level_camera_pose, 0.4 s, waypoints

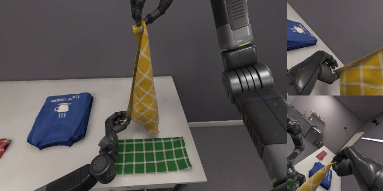R -3 108 380, -49 87 -11, -84 -50 -20, 0, tips 15 46 121, 21 56 124, 4 55 123, -13 53 122, -27 55 109. L -75 477 349, 66 14 74, 75 0 -67, 17, tips 15 -30 124, 21 -63 125, 4 -62 125, -12 -61 122, -28 -63 109. Base. Head -3 45. Camera 1485, 0 70 71, 100 0 0
R499527345451587489416450480000t500500500i500500500m500500500r500500500l500500500 L481619337566514574575500433017t500500500i500500500m500500500r500500500l500500500 B500500500 E500500

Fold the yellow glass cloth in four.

Rt502507497i499493497 L482619336566514574575500433004t499494500i500506500m500508500r500508500l500506500
